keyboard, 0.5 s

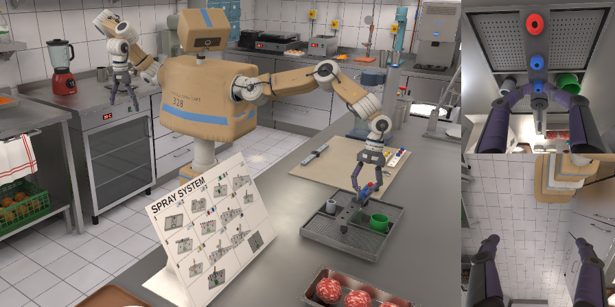R -436 485 1603, 0 100 0, 83 0 -56, 126, tips 0 -74 146, 0 74 147. L 466 667 1217, -15 97 -20, 82 1 -57, 11, tips 0 14 145, 0 -14 146. Base. Camera 774, 0 40 92, 100 -1 0

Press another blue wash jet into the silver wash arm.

R> a1 L> a1 r2 s2 i6 l3 x11
